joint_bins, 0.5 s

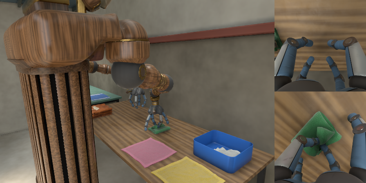R joints -20 76 -104 39 89 -76 -22, 702 230 37, -2 -10 -99, 12 99 -11, 3, tips 0 -13 175, 115 0 177, 2 9 173, -115 0 177. L joints 60 87 -104 80 89 -75 -32, 729 505 149, 0 0 -100, -61 79 0, 70, tips 0 45 179, 45 0 179, 0 -45 179, -45 0 179. Torso joints 377. Base. Camera -314 -770 649, 62 76 -22, 77 -64 -4

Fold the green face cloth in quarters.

132 134 121 137 131 118 133 0 128 128 128 128 128 128 128 128 128 128 128 128 128 128 128 128 128 128 128 91 128 128 128 128 128 128 128 128 128 128 128 128 129 128 128 128
